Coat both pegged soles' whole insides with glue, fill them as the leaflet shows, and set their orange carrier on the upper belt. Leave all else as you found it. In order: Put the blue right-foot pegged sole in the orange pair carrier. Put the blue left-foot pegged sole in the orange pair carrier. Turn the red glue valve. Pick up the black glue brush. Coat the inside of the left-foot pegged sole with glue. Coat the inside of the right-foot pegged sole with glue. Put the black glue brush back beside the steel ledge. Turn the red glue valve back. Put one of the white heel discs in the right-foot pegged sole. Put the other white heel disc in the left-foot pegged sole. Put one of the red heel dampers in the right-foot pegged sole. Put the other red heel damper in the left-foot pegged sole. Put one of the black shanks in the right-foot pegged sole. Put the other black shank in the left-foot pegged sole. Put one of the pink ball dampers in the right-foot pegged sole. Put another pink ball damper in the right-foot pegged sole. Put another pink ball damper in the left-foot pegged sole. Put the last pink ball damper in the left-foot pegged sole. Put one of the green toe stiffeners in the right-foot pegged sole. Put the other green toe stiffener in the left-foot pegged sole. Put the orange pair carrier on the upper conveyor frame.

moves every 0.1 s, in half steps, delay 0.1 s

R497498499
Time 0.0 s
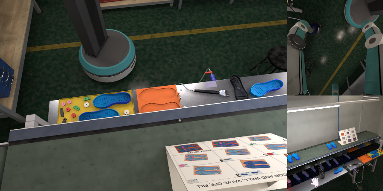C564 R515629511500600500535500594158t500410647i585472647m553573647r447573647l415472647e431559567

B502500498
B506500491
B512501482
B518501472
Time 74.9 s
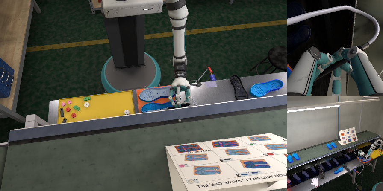C564 R553721343495517402413451496016t500490639i511491641m509517643r492518643l489490641e530616434

R545484517500502480500
R509468511500500496500
R473454503500498509500
R438468494501496522500
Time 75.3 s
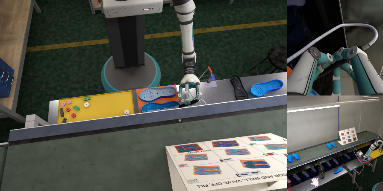C564 R560718346496518402408460497016t500490639i511491641m509517643r492517644l489490641e532614437

R417494490500494530500
R407514488500494535500
R408528490501494537500
R411540491503494536500
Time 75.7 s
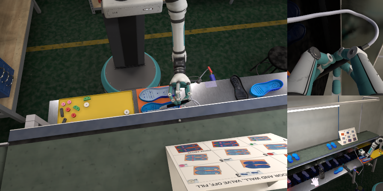C564 R545715344496517402419442493016t500490639i511491641m509517643r492517644l489490641e524609433

R418546492501496532500
R446548497500498520500
R480544500
R508522494499500498500
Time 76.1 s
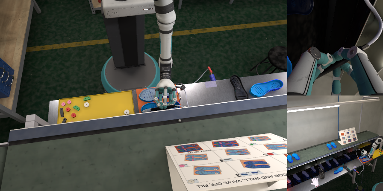C564 R529725342495517402434426490016t500490639i511491641m509517643r492517644l489490641e518615425

R524502490499502494500
R545486502499502483500
R563476518499504472500
R575470517499506468500
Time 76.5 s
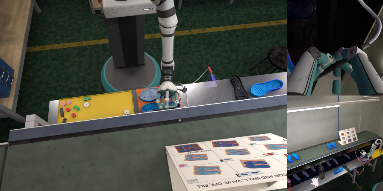C564 R534727341495517402430429491016t500490639i511491641m509517643r492518644l489491641e521618425

R579470507498506466500
R578474503498506466500
R574478509499504468500
R561482515500504474500
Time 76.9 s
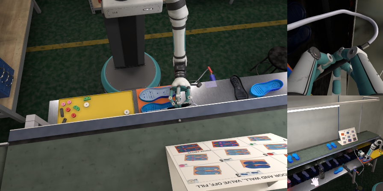C564 R553721343495517402413451495016t500490639i511491641m509517643r492518644l489491641e530616434

R543484518498502481500
R509468511499500494500
R480452504501498506500
R476462500
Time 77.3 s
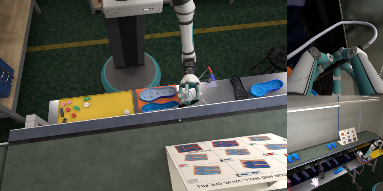C564 R560716346496517402409460497016t500490639i511491641m509517643r492518644l489491641e530611437

hold
hold
hold
hold
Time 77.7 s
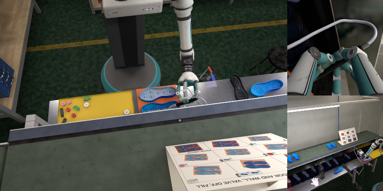C564 R558713346496518402409458496016t500490639i511491641m509517643r492518644l489491641e530609437

hold
R457504501499498513500
R418512501501496528500
R400520500501496532500
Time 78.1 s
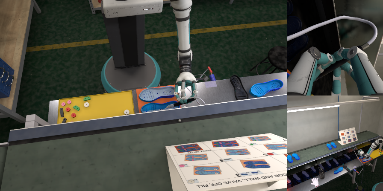C564 R552714346496517402413452495016t500490639i511491641m509517643r492518644l489491641e529609436

R404524501501496532500
R410536500501494532500t501509494m498467479r499466479l509522490
R418542501501496528500
R439538501500498515500
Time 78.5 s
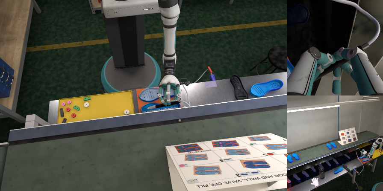C564 R530723345496517402428431491016t500490639i511491641m509517643r492518644l489491641e519612427

R462526503
R479514518
R490506533
R503504538
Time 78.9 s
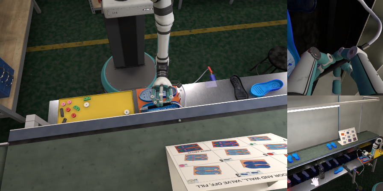C564 R525727348496517402430429491016t500490639i511491641m509517643r492518644l489490641e518616425

R518504536
R530500533499502494500
R541490530501504487500
R556482517501504478500t500508495r500465478l510522488
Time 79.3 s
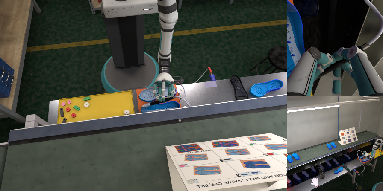C564 R530727354496516401428431491016t500490639i511490641m509517643r493518644l489491642e522616427

R564478502500506474500
R566478486499506472500i491526487
R564480483499506472500l510522489
R561482499501506471500
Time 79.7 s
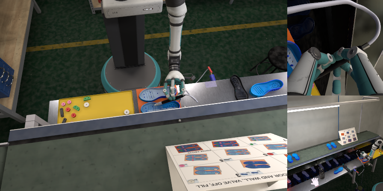C564 R546723353495516401415448495016t500490639i511490641m509517643r493518644l489491641e530614435

R558482518501504473500i491526488
R549486522499504478500l510521489
R539488514499504483500
R528488499501502487500
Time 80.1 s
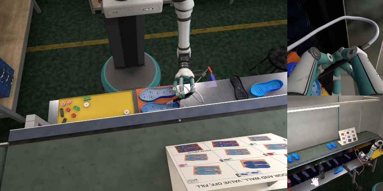C564 R556720356495517402408461498016t500490639i511490641m509517643r493518644l489491642e534613439

R520488487500500491500
R520488476
R517484473
R493474479501500502500
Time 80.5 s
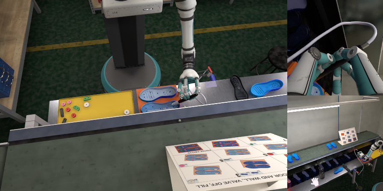C564 R562718352496517402406466498016t500490639i511490641m509517643r493518644l489491641e534613440

R467466488501500506500
R434478494502496519500
R413498497501494532500
R403516499501494537500
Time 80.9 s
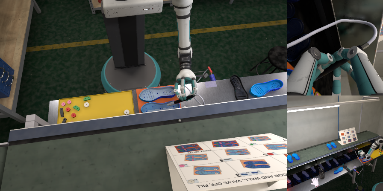C564 R550714349496518402412453496016t500490639i511491641m509517643r493518644l489491641e528608437

R403526499501494537500
R404538501501494537500
R413546501502494534500
R442540502500496520500
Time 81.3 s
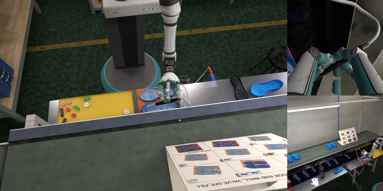C564 R530722349496518402428431491016t500490639i511491641m509517643r493518644l489491641e520612428

R469526498
R476512491500502500500
R476502480
R489498470500500500500
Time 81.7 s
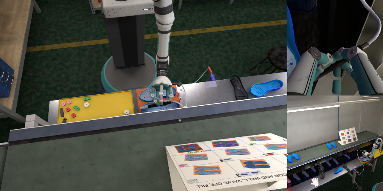C564 R525726346495517402430429491016t500490639i511491641m509517643r492518643l489490641e517615424

R505500467
R520500467
R528500470
R538500472499500494500
